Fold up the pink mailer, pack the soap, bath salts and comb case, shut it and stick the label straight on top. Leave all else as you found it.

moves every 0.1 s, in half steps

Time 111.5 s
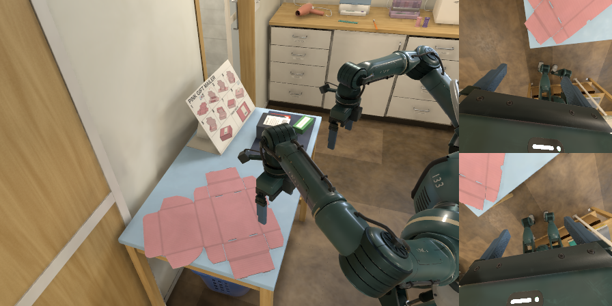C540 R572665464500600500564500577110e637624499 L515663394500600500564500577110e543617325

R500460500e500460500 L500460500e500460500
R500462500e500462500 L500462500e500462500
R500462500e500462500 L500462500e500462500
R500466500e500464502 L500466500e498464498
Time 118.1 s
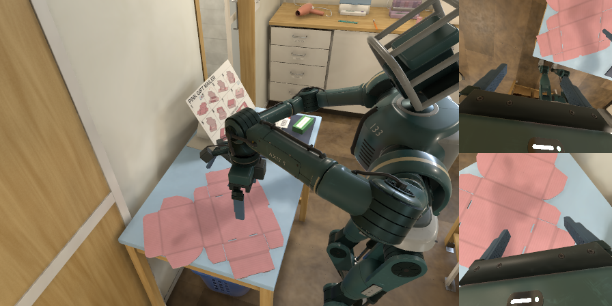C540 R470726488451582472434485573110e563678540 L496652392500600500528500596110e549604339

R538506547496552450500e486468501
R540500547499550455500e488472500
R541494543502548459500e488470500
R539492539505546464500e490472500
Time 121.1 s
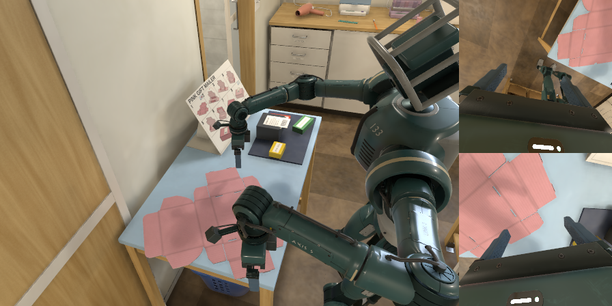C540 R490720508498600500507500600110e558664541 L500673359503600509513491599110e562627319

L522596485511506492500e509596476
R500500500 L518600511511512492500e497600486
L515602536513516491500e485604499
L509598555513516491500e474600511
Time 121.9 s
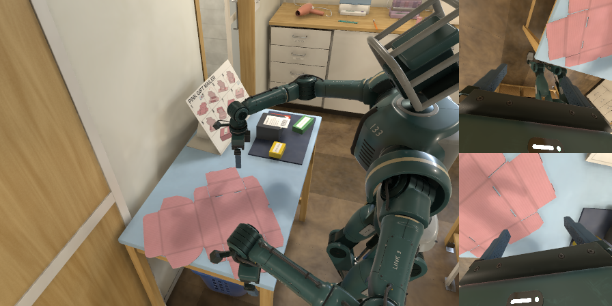C540 R490720508498600500507500600110e558664541 L500710379514596522519475595110e553666321

L472544571498488498500e451530539
L472538573496490499500e448522543
L472532575494490501500e446514546
L476526570490492502500e448506545
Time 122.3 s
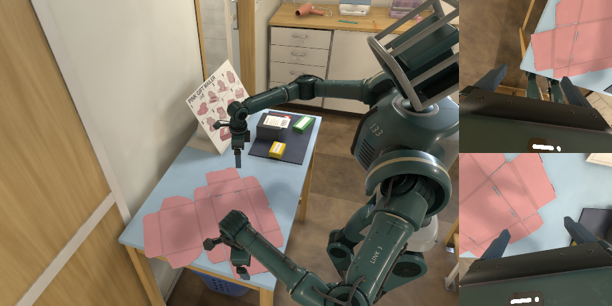C540 R490720508498600500507500600110e558664541 L494718395513597519511479597110e542671331

L475518566489496504500e450502547
L476512562489496508500e452492546
L478510553487496509500e459488541
L479506545487498509500e463484538
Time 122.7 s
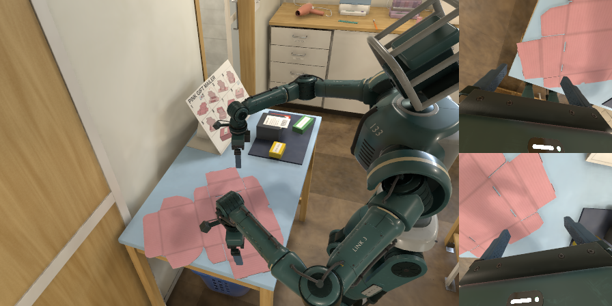C540 R490720508498600500507500600110e558664541 L489720407508599510509489599110e531670341

L477502539490498510500e466480535
L480500533490498510500e472482532
L483498526490498510500e477482527
L486498521491500508500e482484522
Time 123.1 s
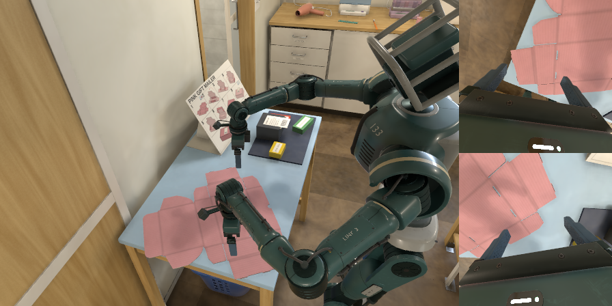C540 R490720508498600500507500600110e558664541 L485720414501600503508497600110e525666348

L487498515495500507500e487484515
L492498510497498505500
L495498505
L498500502498500500500
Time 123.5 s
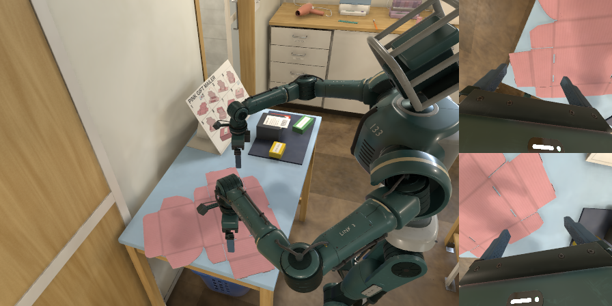C540 R490720508498600500507500600110e558664541 L483720416498600500507500600110e523664351

L500500500
hold
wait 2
R500502500500500500460 L500502500500500500460
R499512494500500500460 L500512502500500500460
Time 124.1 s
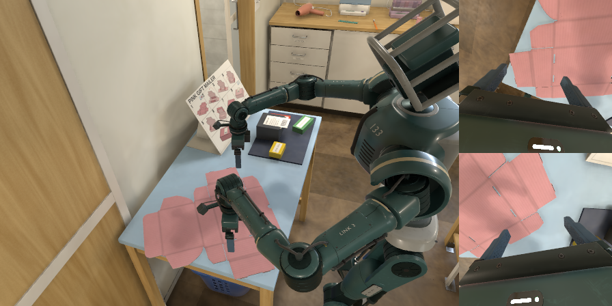C540 R490720508498600500507500600107e558664541 L483720416498600500507500600110e523664351

R498524488500500500460 L500524508500500500460
R494540481500500498460 L498538513500500500460
R491550477500500498460 L497548517500500500460
R492556473500500498460 L498556519500502498460
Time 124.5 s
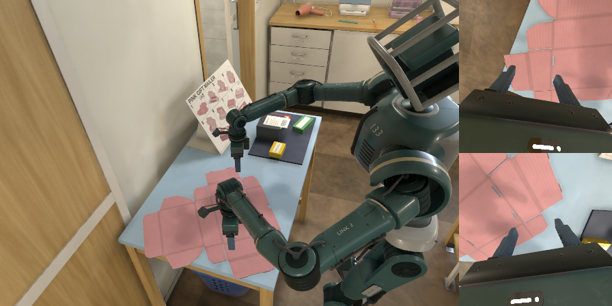C540 R489728504499600500507500600071e557668536 L483728418498600500507500600074e522668354

R492556473500500500460 L498556519500502498460
R493556475502500500460e489518467 L500554518500500500460
R493554475500500500460 L500554518502500500460
R492554473500500500460 L498554519500500500460
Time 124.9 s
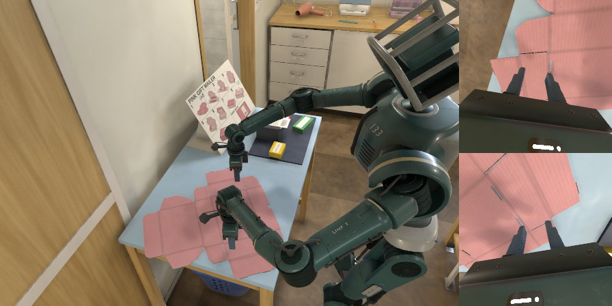C540 R487740499500600500507500600035e555673529 L482740422500600500508500600038e521673359

R493554475500500500465 L498552519500500500462
R495540485 L498540513
R497526496 L500526502
R500520500500500500500 L502520500500500500500
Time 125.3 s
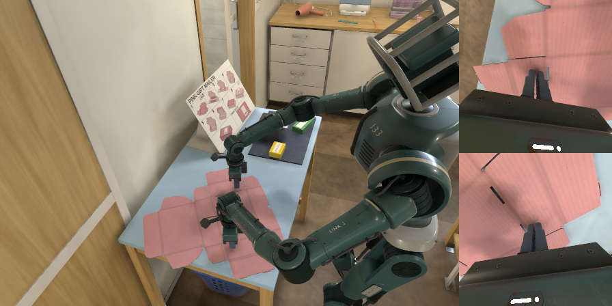C540 R486749495500600500507500600000e554677523 L482749425500600500508500600002e522678363

R502518500500502500500 L500518500e499500504
R508512500500506500500 L496514503500506500500
R521512502500510498500 L495514505500512498500
R544512503500520498500 L491514514500520498500
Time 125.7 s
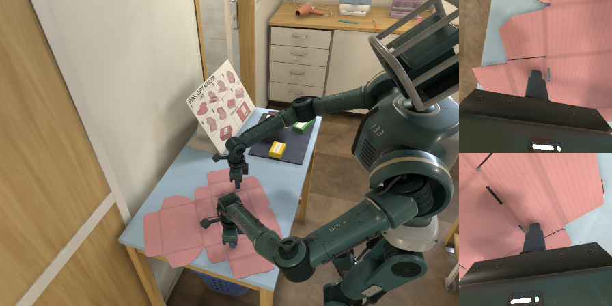C540 R488750495499600500511500599000e555678524 L482749425500600500512500599000e521677364

R562512504500528498500 L488514521500528500500
R573512506500534498500e538510564 L487514527502534500500
R572512504499536496500 L488514529502536500500
R571512500499536496500 L488514533500536500500
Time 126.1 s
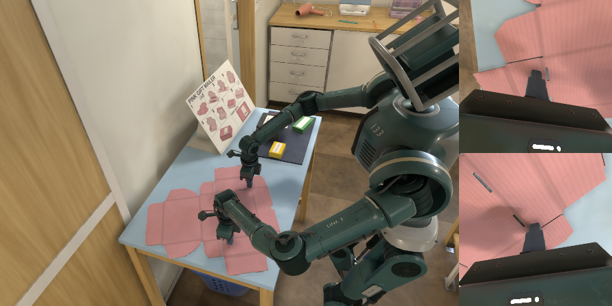C540 R501750496498600500534501594000e562680537 L479749430499600500534500594000e519677369

R573512497501534496500 L491514535500536498500
R571512496502534498500 L492514538502536498500
R564512495500532498500 L493514538502532500500
R550512494499524496500 L498514531500524500500
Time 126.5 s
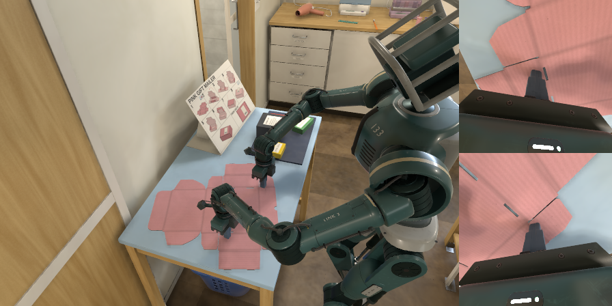C540 R515750495498600500556501583000e569682545 L477749436499600500556500583000e518677376

R534508497499516496500 L500510520500516498500
R518484500 L502490510502508498500
R506458507502498498500 L502464500502500500500
R490434522500488500500e496460519 L501438484500490502500
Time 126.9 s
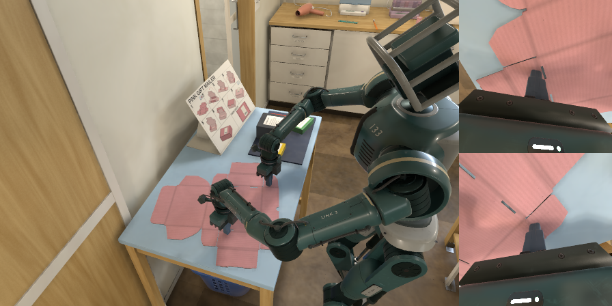C540 R519746495499600500561500579000e571681547 L476746439500600500561500579000e517676377

R487428535500482500500 L506428470500482500500
R481428545500478500500 L507428462500476500500e500462449
R481432545500476500500 L506432460500474502500
R481432545500476502500 L506434460500476502500
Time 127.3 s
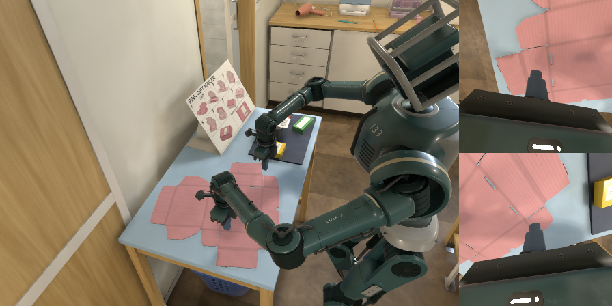C540 R515731504499600500548500588000e572672553 L478731431498600500548501588000e517668367

R482436540502476502500 L507438462502478500500
R486454529502482500500 L505454473502482500500
R490472520500490500500 L501472484500488500500
R496488511500496500500 L500488492
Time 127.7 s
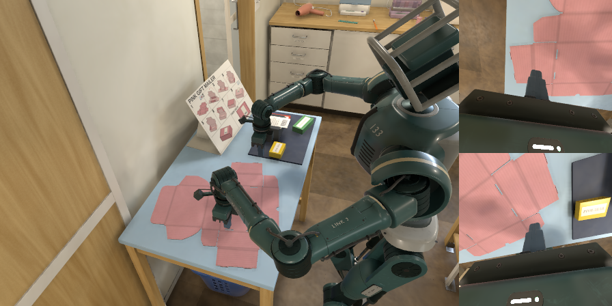C540 R512720510498600501536500593000e572667556 L479720425498600501536500593000e519664360

R498496502
hold
L500500500
hold
hold
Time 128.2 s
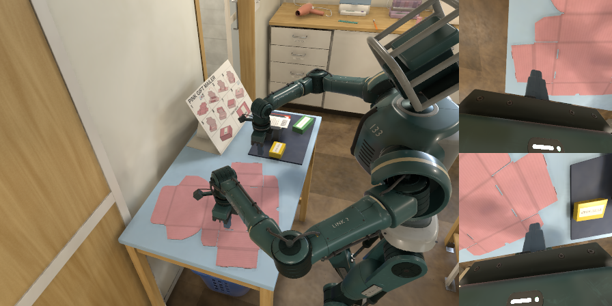C540 R512720511498600501535500593000e572666556 L479720424498600501535500594000e519664359

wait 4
R500502500 B502498505
B507493517
B512488530
B513487532
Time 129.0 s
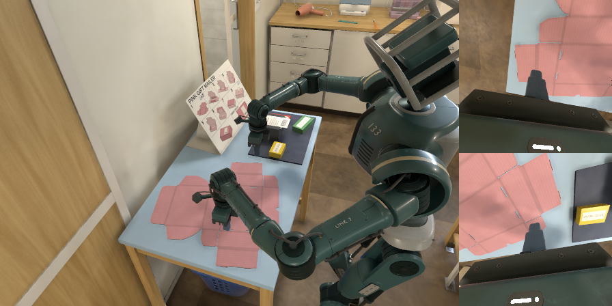C540 R507720509498600501531500595000e565667557 L478720421498600501531500595000e521664358

B509491521
hold
hold
hold
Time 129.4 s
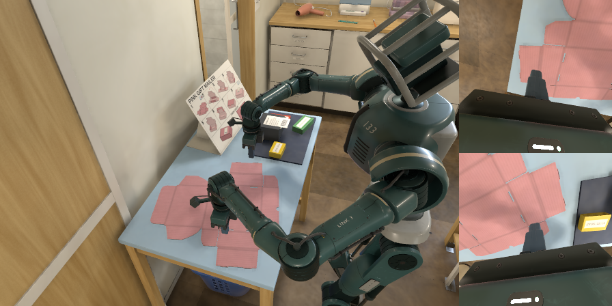C540 R503720508498600501527500596000e559667557 L477720419498600501527500596000e522664357

R500500500
hold
hold
R498502500 L500502500
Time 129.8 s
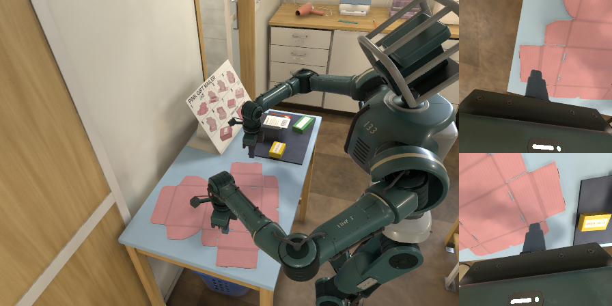C540 R503720508498600501528500596000e559667557 L477720419498600501527500596000e522664357

R491508504500498502500 L496508501500498502500
R481518508501496504500 L490518502501498504500
R470528512501496504500 L484528503501496506500
R460536516501494506500 L478536504501494506500
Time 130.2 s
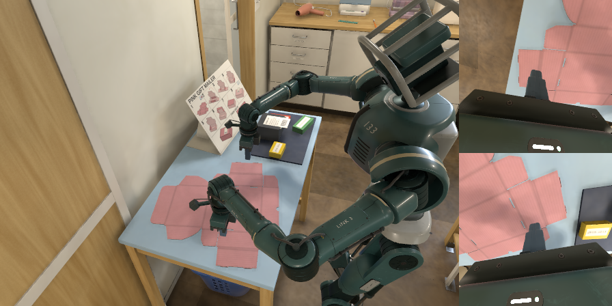C540 R498724510495600501525500597000e559668556 L475724419495600501525500597000e522666358

R457540519502494508500 L476538505502494508500
R457540517502494508500 L476538503502494508500
R457540517502494508500 L478540504502492508500
R455538517502494510500 L478540504502492508500
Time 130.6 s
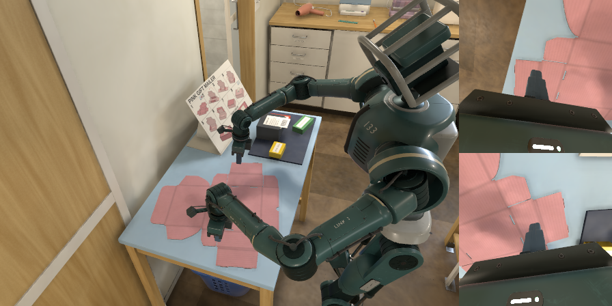C540 R488733514490599502520500598000e557671553 L470733420489599502520500598000e522670361

R457540519502494508500 L478538502502494508500
R457540517502492508500 L478536504502494508500
R457538517502492508500 L478538504500494508500
R457538517502494510500 L476538503500494508500
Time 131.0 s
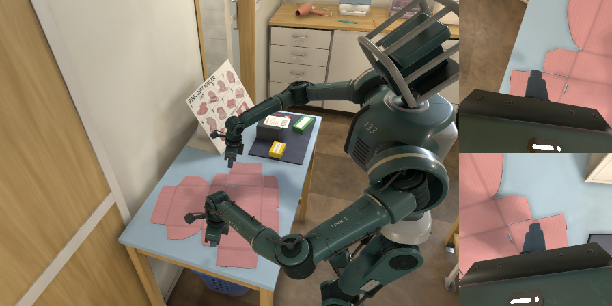C540 R478742518484599503515500599000e554674548 L465741421484599502515501599000e522674364

R457540519500494510500 L476538505502494508500
R460538516500494508500 L480538504502494508500
R473536508 L489536504501496506500
R491532498 L496532503
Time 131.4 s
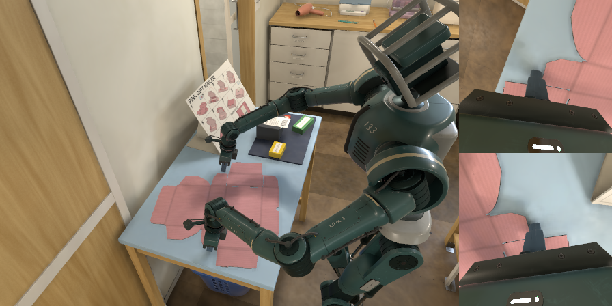C540 R472750520480598502512500599000e552678542 L461749422480598502511500599000e522677367

R498520490 L500520510e498504511
R498508482e494498491 L502510518e495498513
R498492480e494490499 L502494522
R498474478 L502476522
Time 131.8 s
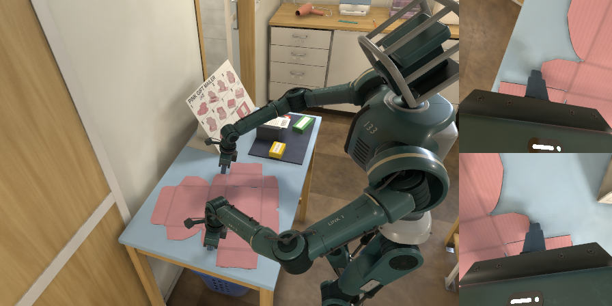C540 R471750519480598503512499599000e551678541 L461749424479598501511501599000e522677369

R499458484 L502458518
R499452474 L503452526
R497458466 L505456534
R495468466 L505468534506502499500
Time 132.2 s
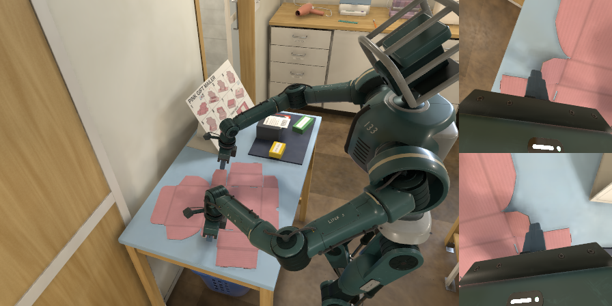C540 R471740515480598504512499599000e550674542 L462739427479598501511502599000e520674370

R498494492490498502500 L502496508510502498500
R502524520484498501500 L498526478516502499500
R504548530480498502500 L498548470520502498500
R502546518480498504500 L498546482520502498500
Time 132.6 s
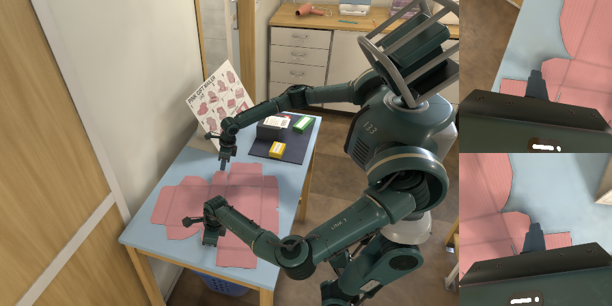C540 R471746518478597492510510599000e553677544 L461745424480597513512490599000e523676365

R501520494488498502500 L501520506
R496486468 L502486530504500499500
R494464452e483482489 L506462548
R492458432e480480484 L510456567
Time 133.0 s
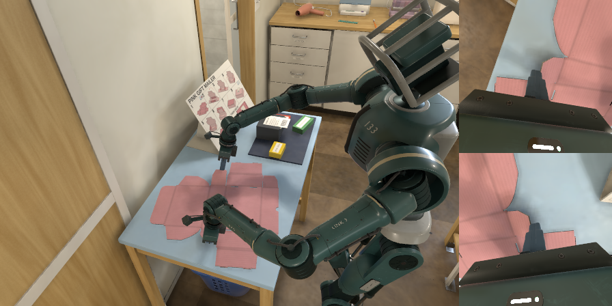C540 R471741514477597491511512599000e553677544 L462740428480597514512488599000e523677365

R491470414492498500500e478490474 L511470585508504498500e482490540
R490496412489496498500 L511498585508504498500e485500546
R491510428 L506510570506500501500
R495526436 L509526564
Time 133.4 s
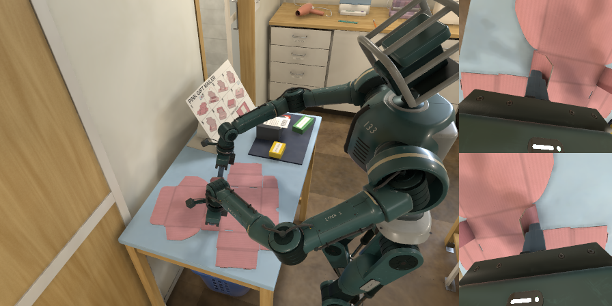C540 R469741497478596485509517598000e548676537 L464740446481596519513483598000e520676375

R496550450 L508548549
R496560468 L504558532
R499540486 L503540514
R499512496 L501514504
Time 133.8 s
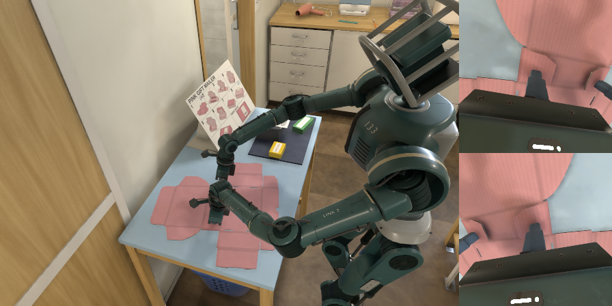C540 R468748491478596486509517598000e547680530 L464747451481596519513483598000e520680382

R498506500500500500510 L500500500
R498504500500500500505
hold
hold
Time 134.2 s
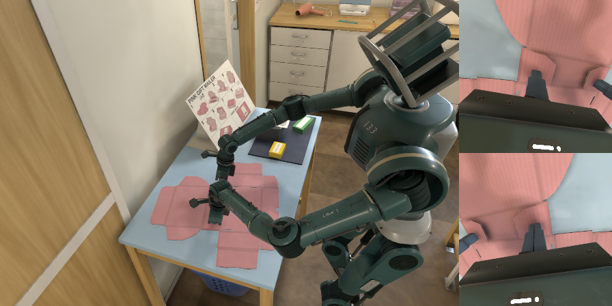C540 R468749491478596486509517598000e547680530 L464747451481596520513483598000e520681382

hold
hold
R498462511 L497462484
R499426527 L495426466500500498500
R506420550500500500500 L494422442
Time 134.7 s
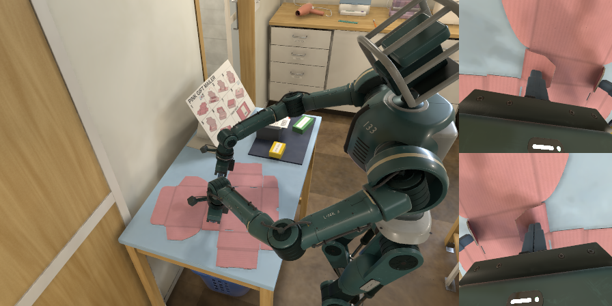C540 R468741494478596486510517598000e547677534 L464740448481596520513483598000e519677378

R516440570502500498500 L501442424498500498500
R531470581503500493500 L513470412495500495500
R546494586506500491500e535486560 L525494405490500492500e520482430
R560514584507500486500 L538516406489500488500e524488436
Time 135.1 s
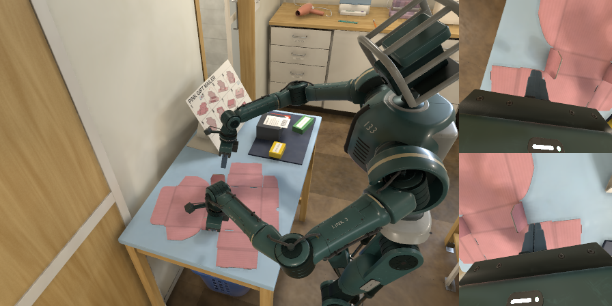C540 R475733511481598488510514599000e553673547 L467732429484598516513486598000e522673362

R566528582509500484500 L546528407487500486500
R571538577511500482500 L553536408487500484500
R570542571511500483500 L552540416487500486500
R567552566511500483500 L549552421485500487500
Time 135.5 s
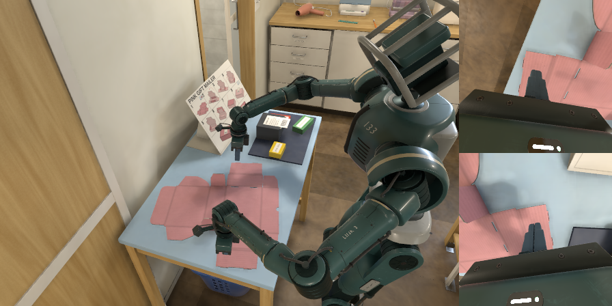C540 R490740528493600496511505599000e562674557 L477739410494600507511494599000e529672350

R559560557509500486500 L545560430485500487500
R535554534506500491500 L527552460
R512538508 L508538490
R500520488 L502522510
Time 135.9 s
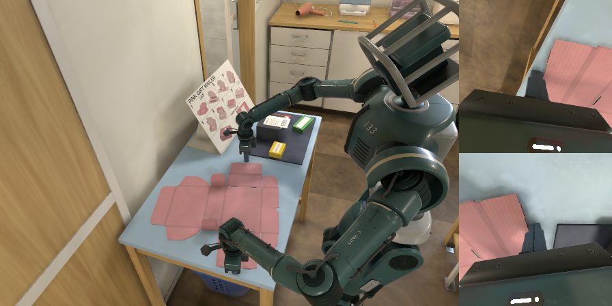C540 R498751535500600500512500599000e566677559 L484750400500600500511500599000e533675347

R498506482e491496494 L502506518
R498490480 L500490522
R496470482 L500470522
R496454480 L500454522
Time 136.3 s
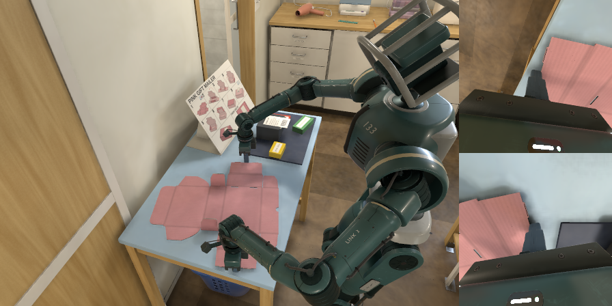C540 R498749534501600501512499599000e565675559 L484748402500600499511501599000e532675348

R496452472 L504452530e489480504
R495458464 L504458538
R494464458 L503464544
R492470451 L504470550
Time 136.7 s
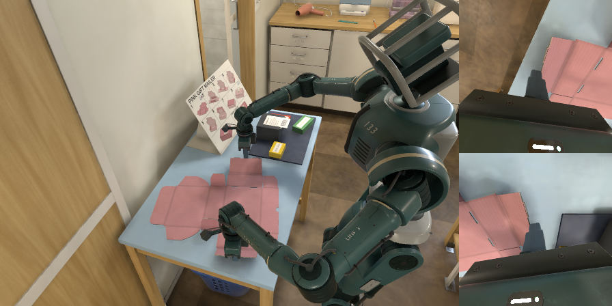C540 R497739529500600502512498599000e564672559 L485738407500600498511502599000e529671349

R494482448 L505482552
R494510458 L503512542
R495538475 L502540528
R496548482 L504552522
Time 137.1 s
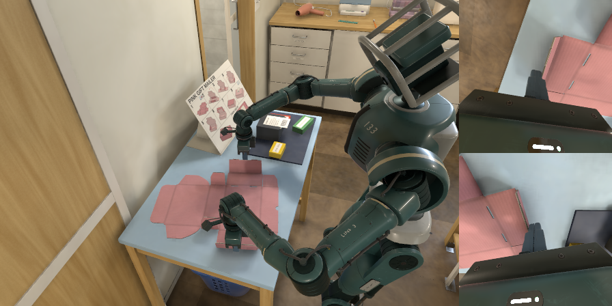C540 R496740521501600501512499599000e561674556 L485739414500600499511501599000e527673353

R498542482 L502544522
R498538478 L503536526
R499542476 L504538530
R500544469 L504532530
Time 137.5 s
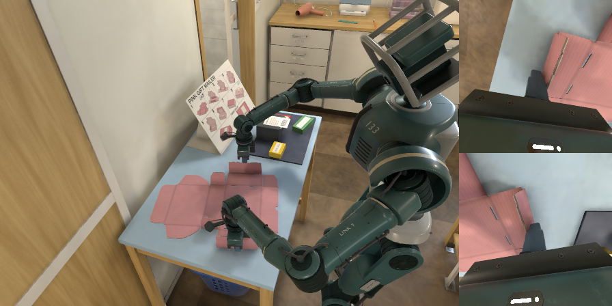C540 R495742517499600500512500599000e559675554 L486746419500600500511500599000e526677358

R501542477 L497508523502500500500
R500510508488500502500 L497500495512500500500
R504506530476500503500 L498504470522500498500
R505518534480500502500 L498518468520500498500
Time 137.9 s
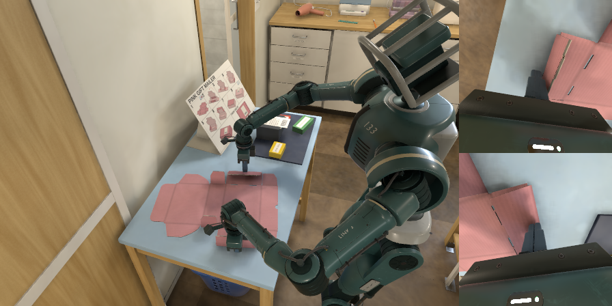C540 R496747517499600492511508599000e562678554 L486747418501600508511492599000e528678354

R502532518488500500500 L497528484512500500500
R500528498 L499522506
R500518490e494502493 L500508518
R500498488e493492497 L500494522e492494510
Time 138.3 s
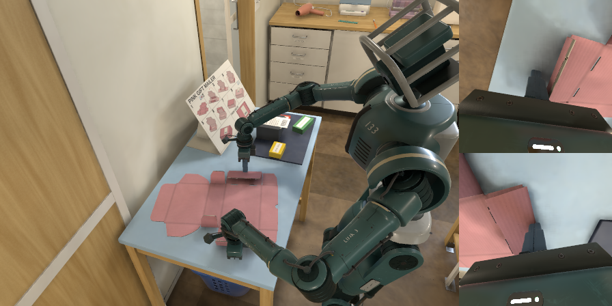C540 R496750518498599486511514598000e563679555 L486750417501599513511487599000e530679353

R499480486 L500474522e491486504
R499464484500500500500 L499458516
R498454480 L504454518
R497456474 L503458526
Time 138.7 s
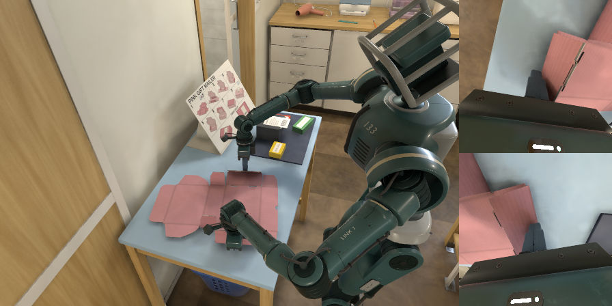C540 R496744515499599487512513598000e562677556 L486743421501599513511487598000e528676353

R494462471 L502464530
R495468466 L503468534
R496476470 L502476530
R500496508 L499496494
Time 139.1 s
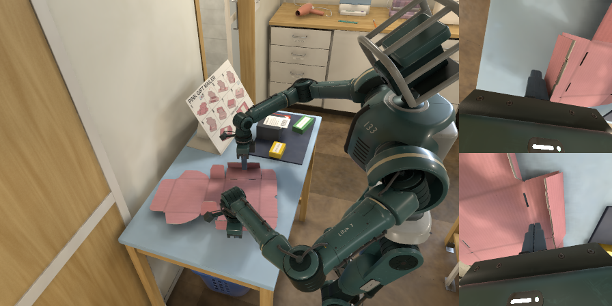C540 R495737508499599486511514598000e559675554 L487736427502599513511487598000e526674357

R505518546 L495516454
R509534562 L493534438
R507538556 L495540444
R503526534 L497528464
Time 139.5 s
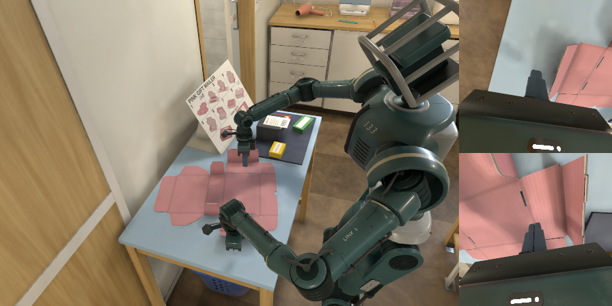C540 R496742519499599486511514598000e564677557 L485742417502599514511486598000e530675351

R500510512
hold
hold
R498502500502500500500 L503480505496496501500
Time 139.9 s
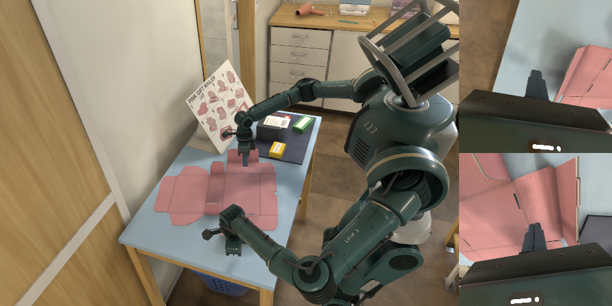C540 R496744521499599486511514598000e564677558 L485743415502599513511487599000e531676350

R496504501504498499500 L507460515492492500500
R495506503506498501500 L508454541490492500500e473482530
R495510503508498500500 L510460569488496500500e462486555
R492512502508496498500 L510480588488498500500
